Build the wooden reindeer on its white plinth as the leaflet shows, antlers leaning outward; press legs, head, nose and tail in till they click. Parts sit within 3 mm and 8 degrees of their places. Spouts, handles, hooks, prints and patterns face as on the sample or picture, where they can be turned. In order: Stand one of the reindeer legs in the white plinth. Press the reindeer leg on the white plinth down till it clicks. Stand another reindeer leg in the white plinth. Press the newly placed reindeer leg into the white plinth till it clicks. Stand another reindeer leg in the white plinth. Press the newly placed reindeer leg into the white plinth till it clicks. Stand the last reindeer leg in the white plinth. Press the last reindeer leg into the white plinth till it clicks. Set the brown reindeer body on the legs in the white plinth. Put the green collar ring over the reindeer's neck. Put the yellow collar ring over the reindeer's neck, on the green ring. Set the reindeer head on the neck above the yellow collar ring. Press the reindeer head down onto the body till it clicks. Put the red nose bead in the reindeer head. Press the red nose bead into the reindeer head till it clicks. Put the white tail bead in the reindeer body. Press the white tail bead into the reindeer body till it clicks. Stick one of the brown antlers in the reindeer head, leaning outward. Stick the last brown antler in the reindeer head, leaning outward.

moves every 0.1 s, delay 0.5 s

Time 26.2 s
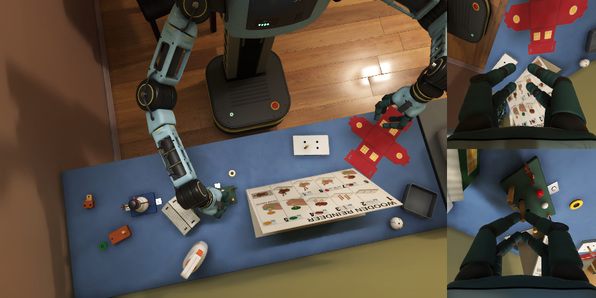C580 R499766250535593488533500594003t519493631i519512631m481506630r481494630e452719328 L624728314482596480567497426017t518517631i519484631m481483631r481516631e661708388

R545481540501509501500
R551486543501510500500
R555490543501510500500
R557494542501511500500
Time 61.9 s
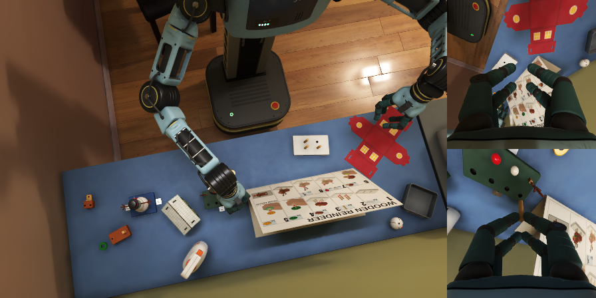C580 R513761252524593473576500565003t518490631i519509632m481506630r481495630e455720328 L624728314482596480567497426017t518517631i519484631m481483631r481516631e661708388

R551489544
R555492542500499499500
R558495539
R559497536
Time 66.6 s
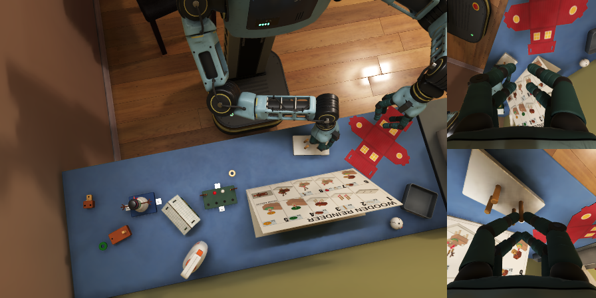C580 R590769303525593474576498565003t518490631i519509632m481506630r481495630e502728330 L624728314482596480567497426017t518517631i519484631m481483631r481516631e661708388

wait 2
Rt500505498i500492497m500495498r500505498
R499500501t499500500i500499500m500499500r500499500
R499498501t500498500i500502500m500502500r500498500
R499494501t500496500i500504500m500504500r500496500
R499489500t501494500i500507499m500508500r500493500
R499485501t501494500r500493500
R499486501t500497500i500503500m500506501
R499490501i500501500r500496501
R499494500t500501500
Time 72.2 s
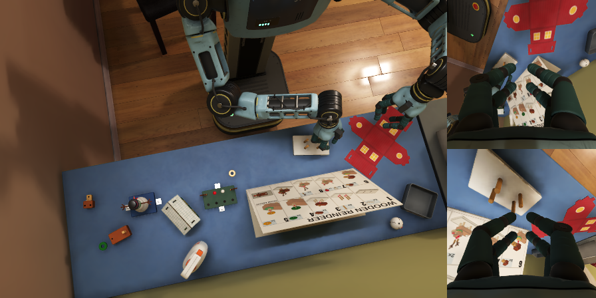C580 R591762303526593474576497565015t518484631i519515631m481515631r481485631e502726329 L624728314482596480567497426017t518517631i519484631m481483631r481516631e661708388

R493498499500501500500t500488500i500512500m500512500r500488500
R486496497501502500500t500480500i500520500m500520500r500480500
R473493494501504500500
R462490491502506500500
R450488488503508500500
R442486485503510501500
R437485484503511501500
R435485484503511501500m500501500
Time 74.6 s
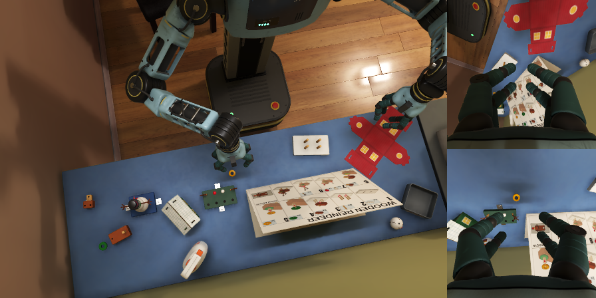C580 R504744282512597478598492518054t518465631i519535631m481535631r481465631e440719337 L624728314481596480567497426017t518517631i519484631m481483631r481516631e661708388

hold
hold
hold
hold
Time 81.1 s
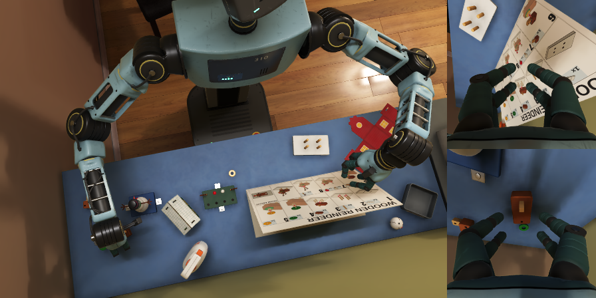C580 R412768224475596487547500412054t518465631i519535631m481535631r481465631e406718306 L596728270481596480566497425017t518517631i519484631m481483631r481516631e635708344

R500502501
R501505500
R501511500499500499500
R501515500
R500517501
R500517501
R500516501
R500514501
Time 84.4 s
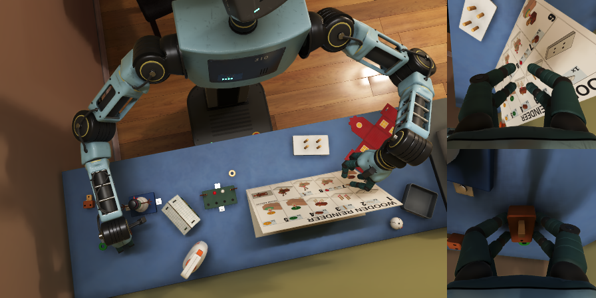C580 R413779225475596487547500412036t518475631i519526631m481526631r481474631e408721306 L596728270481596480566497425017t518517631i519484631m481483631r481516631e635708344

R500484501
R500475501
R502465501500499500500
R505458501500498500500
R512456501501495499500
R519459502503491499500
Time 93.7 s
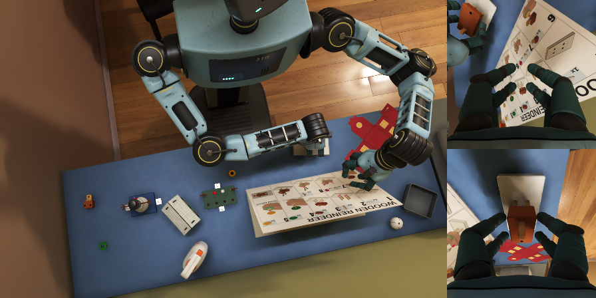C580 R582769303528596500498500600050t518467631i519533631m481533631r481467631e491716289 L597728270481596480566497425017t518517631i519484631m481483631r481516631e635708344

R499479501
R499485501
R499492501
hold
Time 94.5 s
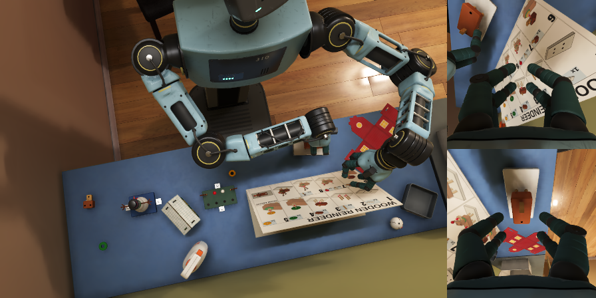C580 R582755303528596500499500600055t518465631i519536631m481535631r481464631e492711287 L597728270481596480566497425017t518517631i519484631m481483631r481516631e635708344

hold
Rt500498500i500502500m500502500r500498500
Rt500491502i500509502m500509502r500491502
Rt500482502i500520502m500520502r500480502
Rt500475501i500524501m500524501r500476501
Rt500478498i500523498m500523498r500477498
Rt500486498
hold
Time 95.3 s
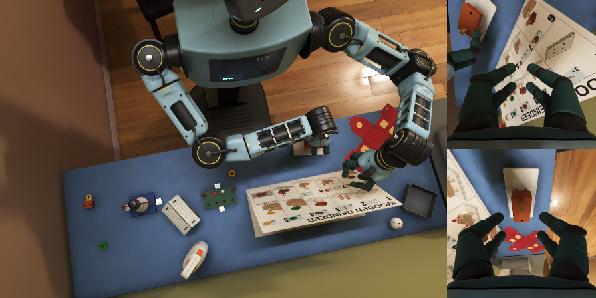C580 R582755303528596500498500600059t518462631i519537632m481537632r481462631e492711287 L597728270481596480566497425017t518517631i519484631m481483631r481516631e635708344

hold
hold
R494498498500501500500t500512500i500488500m500488500r500512500
R487496495500502500500e490497492
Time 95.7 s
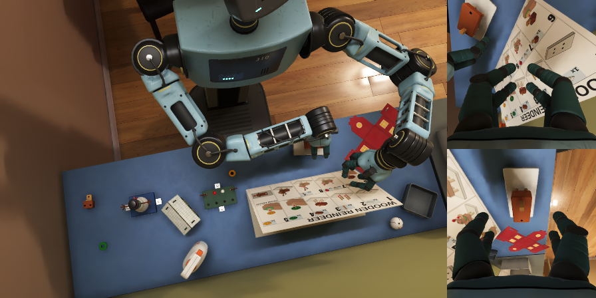C580 R582755303528596500498500600111t518436632i519563632m481562632r481437632e492711287 L597728270481596480566497425017t518517631i519484631m481483631r481516631e635708344

R475493490500504501500t500511500i500488500m500488500r500512500
R464490485500506501500t500510499i500489499m500489499r500511499
R453487479500508501500t500511499i500489498m500489498r500511498
R445486475500509501500t500511495i500489494m500489494r500511494
R441486472500510501500t500513487i500486487m500486487r500514487
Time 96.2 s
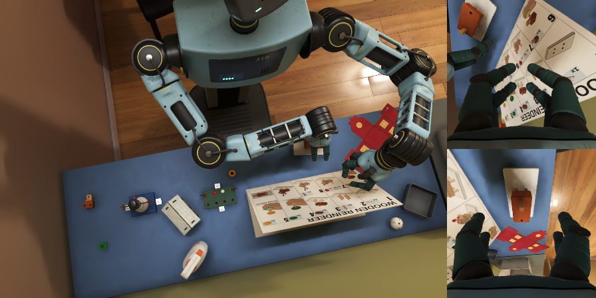C580 R581755303528596500499500600112t518436632i519564631m481564631r481436631e492711287 L597728270481596480566497425017t518517631i519484631m481483631r481516631e635708344

R440486471500510501500t500516483i500484483m500484483r500516483
R440488470500510502500t500513485i500486485m500486485r500514485
R441488470500511502500t500510490i500490489m500490489r500510489
R441490469500511502500t500508494i500492493m500492493r500508493
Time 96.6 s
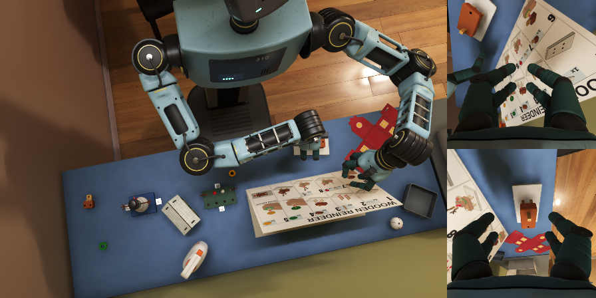C580 R569751297527596498506500600077t518454631i519546630m481546630r481454630e477710280 L597728270481596480566497425017t518517631i519484631m481483631r481516631e635708344

R441491468500511501500t500501500i500498499m500498499r500502499
R441492467500510501500t500503499i500495498m500495498r500505498
R441493466500510501500t500502499i500498499m500498499r500502499
R441494466500510501500t500501498
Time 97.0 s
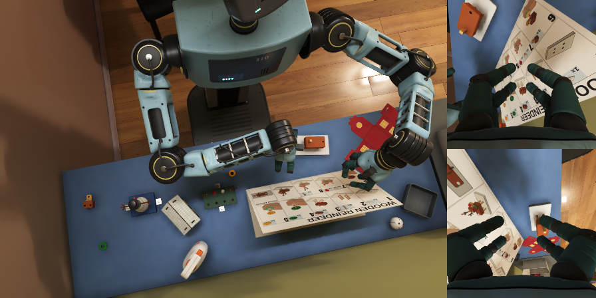C580 R551747288527596495517500599045t519470615i519531616m481531616r481469616e463710277 L597728270481596480566497425017t518517631i519484631m481483631r481516631e635708344

R441495466500511501500t500501499i500499499m500499499r500501499
R441496466499511501500
R441498466499511501500
R442499466499510501500
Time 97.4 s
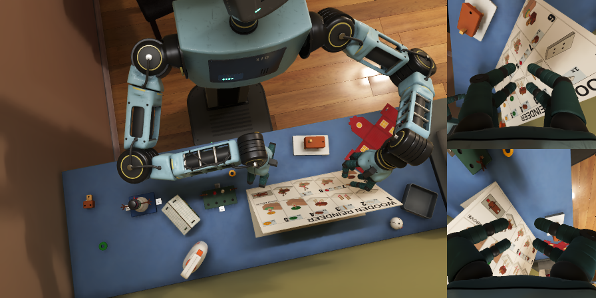C580 R528744276525596491530500595032t519476611i519524611m481524610r481476610e438708278 L597728270481596480566497425017t518517631i519484631m481483631r481516631e635708344

R442501466499510501500
R442502466499510500500
R442503466499511500500
R442505466499511500500
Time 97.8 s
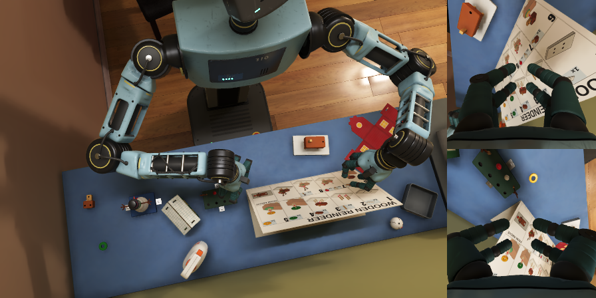C580 R508742264524596488542501591029t519477609i519522609m481522609r481478609e420705286 L597728270481596480566497425017t518517631i519484631m481483631r481516631e635708344

R442506467499511500500
R442508467499510500500
R443509468499510500500
R443511469499511500500e488491515
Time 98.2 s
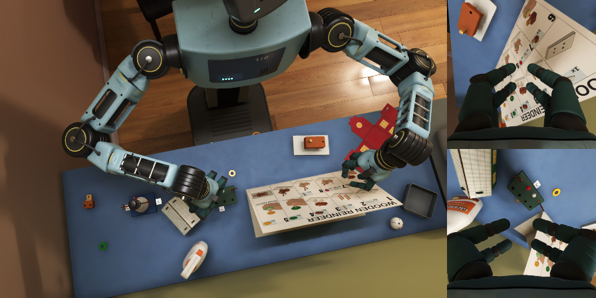C580 R491742253522596485551501586029t519477609i519522609m481522609r481478609e410703293 L597728270481596480566497425017t518517631i519484631m481483631r481516631e635708344

R443513470498511500500
R442515470498511499500
R442516471498510499500
R442518473499511499500
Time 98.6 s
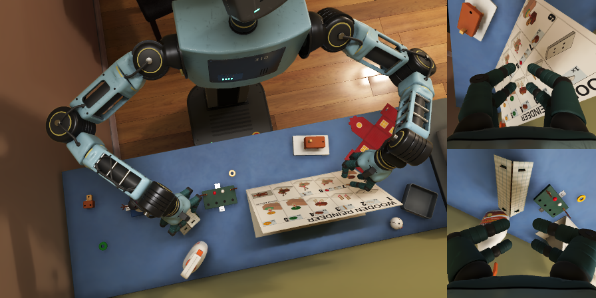C580 R468745240521596482563501578029t519477609i519522609m481522609r481478609e400699303 L596728270481596480566497425017t518517631i519484631m481483631r481516631e635708344

R443520474498511499500
R444523475498511499500
R444524476498510499500
R444526478498510499500
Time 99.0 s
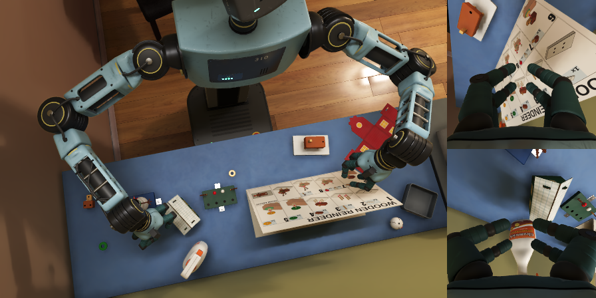C580 R448750229519596478572501569029t519477609i519522609m481522609r481478609e397697307 L596728270481596480566497425017t518517631i519484631m481483631r481516631e635708344

R445528479498510499500
R448531482498510500500
R453533485499509500500
R462532488499508500500
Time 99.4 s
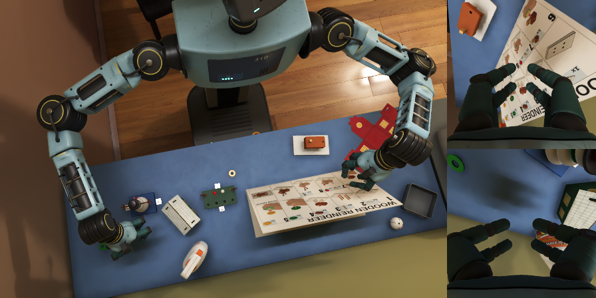C580 R428757220518595475580500559029t519477609i519522609m481522609r481478609e397699307 L596728270481596480566497425017t518517631i519484631m481483631r481516631e635708344

R472529492499506500500
R485523495499504500500
R494517498
R499509500
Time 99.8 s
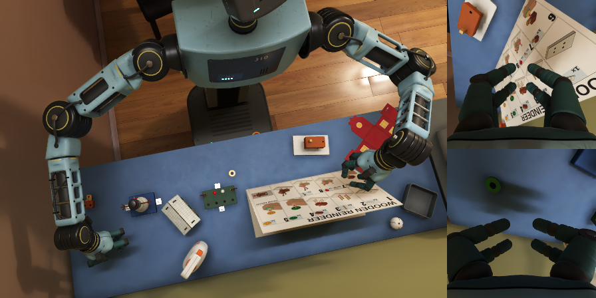C580 R411765213517594472586500551029t519477609i519522609m481522609r481478609e400702305 L596728270481596480566497425017t518517631i519484631m481483631r481516631e635708344

hold
hold
hold
hold
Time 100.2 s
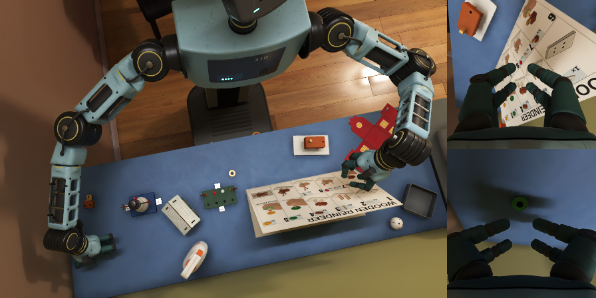C580 R399776209516594470590499544029t519477609i519522609m481522609r481478609e405707299 L596728270481596480566497425017t518517631i519484631m481483631r481516631e635708344

hold
hold
R501499501
hold
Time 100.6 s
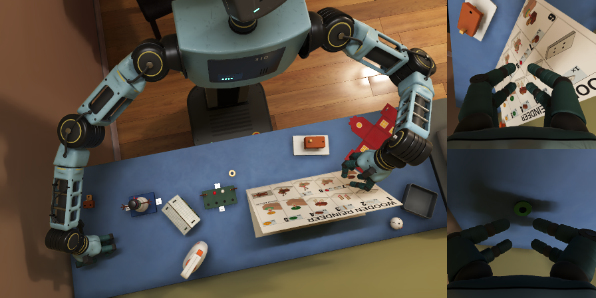C580 R399778209515594469590500544029t519477609i519522609m481522609r481478609e406708299 L596728270481596480566497425017t518517631i519484631m481483631r481516631e635708344

R503499501
hold
hold
hold
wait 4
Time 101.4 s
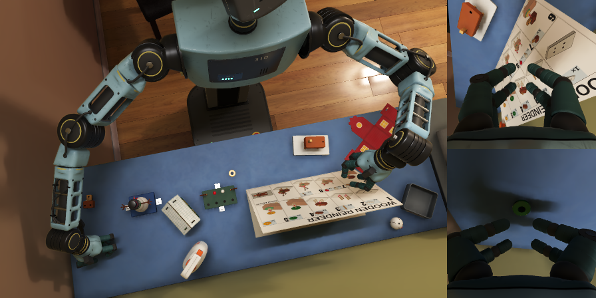C580 R399778209515594469590500544029t519477609i519522609m481522609r481478609e406708299 L596728270481596480566497425017t518517631i519484631m481483631r481516631e635708344

R500501501
R500503502
R500507502
R500510502
R500511501499500500500
R500510501
R500508501
R501505501
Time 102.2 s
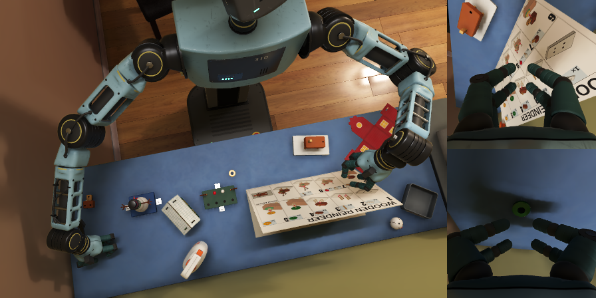C580 R399779209515594469590500544029t519477609i519522609m481522609r481478609e406708299 L596728270481596480566497425017t518517631i519484631m481483631r481516631e635708344

R501502501
hold
hold
hold
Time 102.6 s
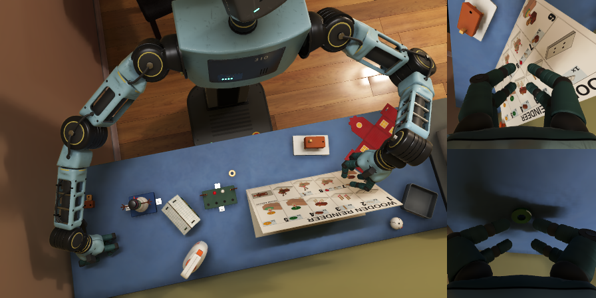C580 R399783209515594469590500544029t519477609i519522609m481522609r481478609e407709299 L596728270481596480566497425017t518517631i519484631m481483631r481516631e635708344

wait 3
R500500501t500505500i500495500m500495500r500505500
R500501501
Rt500505500i500495500m500495500r500505500
Rt500505500i500495500m500495500r500505500
Rt500500499i500500499m500495500r500505500
Rt500499500m500495500r500505500
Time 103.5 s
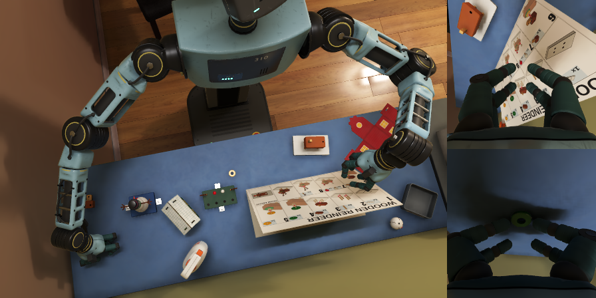C580 R399784209515594469590500544029t519478609i519522609m481522609r481478609e408710298 L596728270481596480566497425017t518517631i519484631m481483631r481516631e635708344

Ri500501500m500495500r500505500
Rm500495500r500505500
Rm500495500r500505500
Rm500495500r500505500
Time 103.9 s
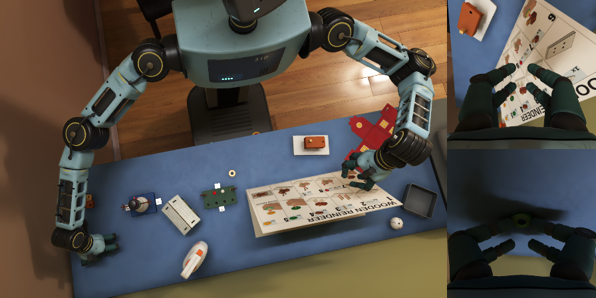C580 R399784209515594469590500544020t519483609i519518609m481517609r481483609e408710298 L596728270481596480566497425017t518517631i519484631m481483631r481516631e635708344

Rm500495500r500505500
Rt500501500i500499500m500500499r500500499
Rt500502499i500496498m500498498r500502498
Rt500503498
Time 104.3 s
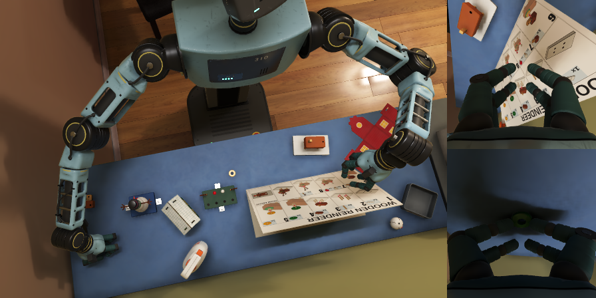C580 R399784209515594469590500544021t519482609i519519609m481511609r481489609e408710298 L596728270481596480566497425017t518517631i519484631m481483631r481516631e635708344

R501498501
R500496501t500502499
R500493501
R501488501500500500500
R503481501e493489502
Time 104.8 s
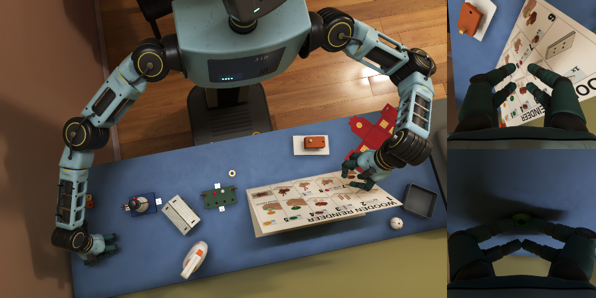C580 R399784209515594469590500544018t519483609i519517608m481507608r481493608e408710298 L596728270481596480566497425017t518517631i519484631m481483631r481516631e635708344

R506474502501499500500
R513468504501498500500
R523465507501496500500
R536465510500494500500i500497499m500498499r500502499
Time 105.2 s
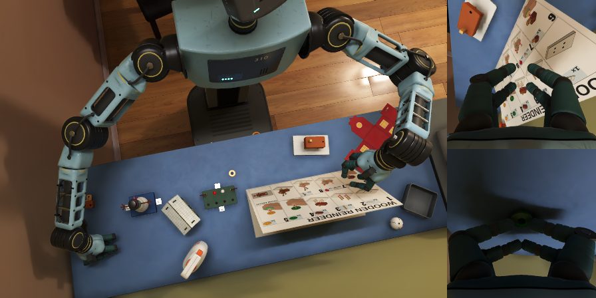C580 R399783209515594469590500544018t519483608i519517608m481507608r481493608e407710299 L596728270481596480566497425017t518517631i519484631m481483631r481516631e635708344

R547467513501492501500t500502499i500496498m500497498r500503498
R555469515501491500500t500503499i500495498
R559471517501491500500i500494497m500496497r500504497
R560474519501490500500t500504498
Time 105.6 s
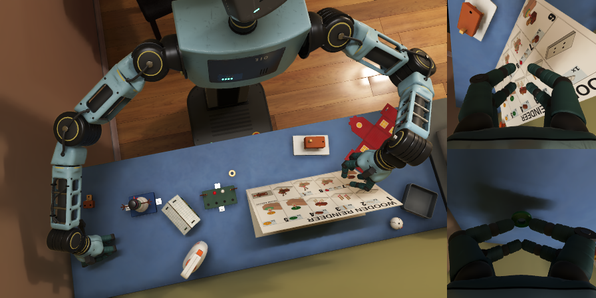C580 R403773210515594470589500545018t519483608i519517608m481507608r481493608e403704301 L596728270481596480566497425017t518517631i519484631m481483631r481516631e635708344

R560476521501490500500i500494496m500495497r500505497
R560477523501490500500i500493496
R561479524501490499500
R560480526501490499500
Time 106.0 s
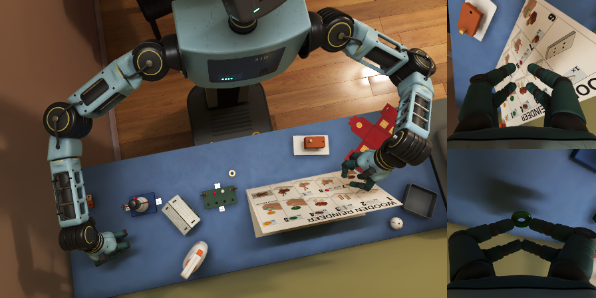C580 R418763214517594472585501552018t519483609i519517609m481506608r481494608e400701305 L596728270481596480566497425017t518517631i519484631m481483631r481516631e635708344

R561482527501490499500e505499492
R560484529501491499500
R560486529501491499500
R560488531501491499500
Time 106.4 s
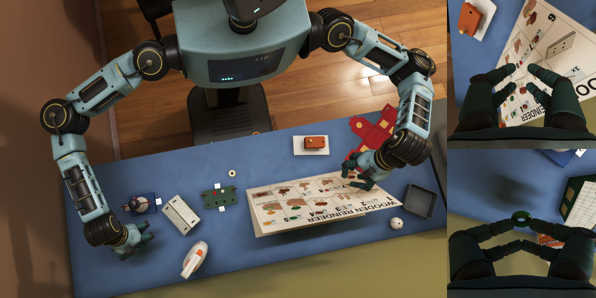C580 R441754222519595475578501563018t519483609i519517609m481506608r481494608e398699306 L596728270481596480566497425017t518517631i519484631m481483631r481516631e635708344

R559489532500490499500
R559490533500490499500
R558492534500491500500
R557493535500491499500
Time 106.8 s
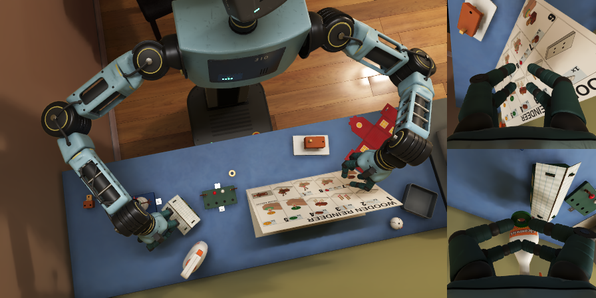C580 R459749230522595477572500570018t519483609i519517609m481506608r481494608e400699304 L596728270481596480566497425017t518517631i519484631m481483631r481516631e635708344

R555495536500492499500i500494497m500496498r500504498
R551496534501492499500t500504498i500495497m500497498r500503498e525506479
R545498530501493499500t500503499i500496498
R533498523500495499500t500502499i500497498m500499499r500501499
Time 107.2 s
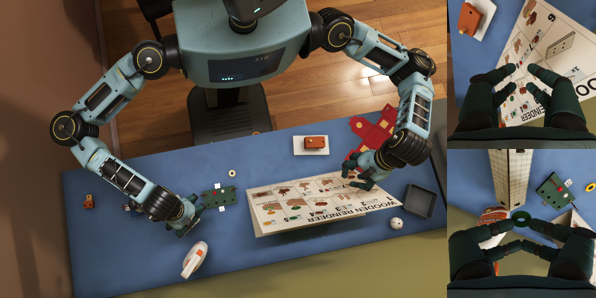C580 R480746240525595480563500577018t519483609i519517609m481506608r481494608e404701298 L596728270481596480566497425017t518517631i519484631m481483631r481516631e635708344

R522499516500496499500
R511499509
hold
R501499502
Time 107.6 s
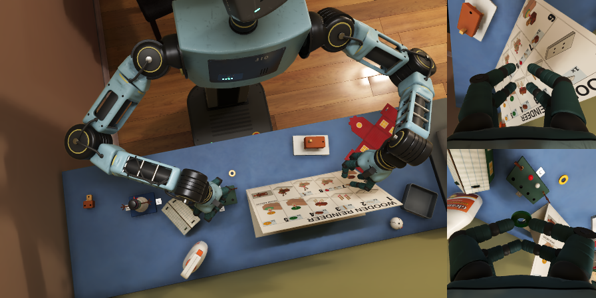C580 R499744252527595482556500583018t519483609i519517609m481506608r481494608e413704291 L597728270481596480566497425017t518517631i519484631m481483631r481516631e635708344

hold
hold
hold
R499500501
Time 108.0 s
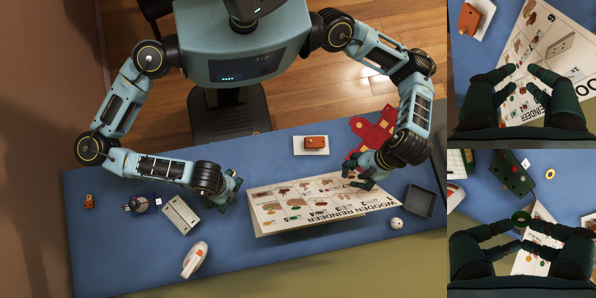C580 R506744257528595483552500585018t519483609i519517609m481506608r481493608e419705287 L597728270481596480566497425017t518517631i519484631m481483631r481516631e635708344

hold
hold
hold
hold
R498500501
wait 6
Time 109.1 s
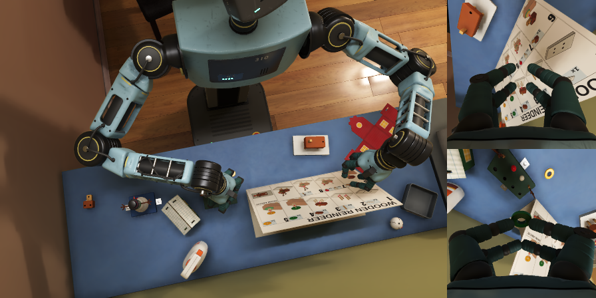C580 R506744257528595484552499585018t519483609i519517609m481506608r481493608e418705287 L597728270481596480566497425017t518517631i519484631m481483631r481516631e635708344

B496503500
B487511501
B475521503
B466528504
B465528504
B473522503
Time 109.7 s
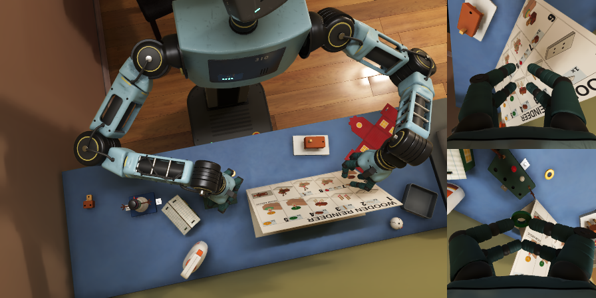C580 R506744257528595484552499585018t519483609i519517609m481506608r481493608e418705287 L597728270481596480566497425017t518517631i519484631m481483631r481516631e635708344

B486512502
hold
hold
hold
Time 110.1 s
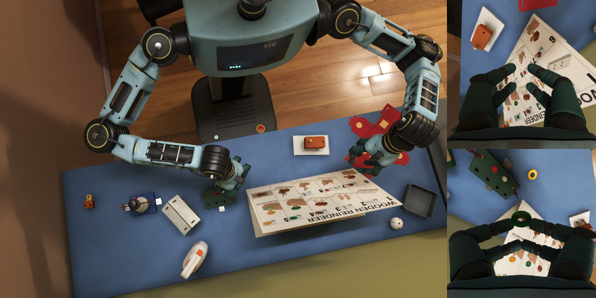C580 R516743272528594483551500586018t519483609i519517609m481506608r481493608e427705300 L606727286481596480567497425017t518517631i519484631m481483631r481516631e643708360

hold
hold
hold
hold
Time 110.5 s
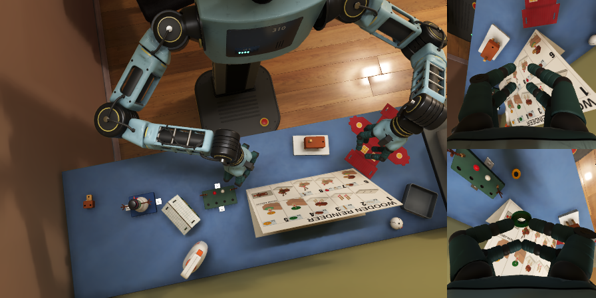C580 R518744275528595484551499586018t519483609i519517609m481506608r481493608e429706304 L608728289482596480567497426017t518517631i519484631m481483631r481516631e645708363

hold
hold
hold
hold
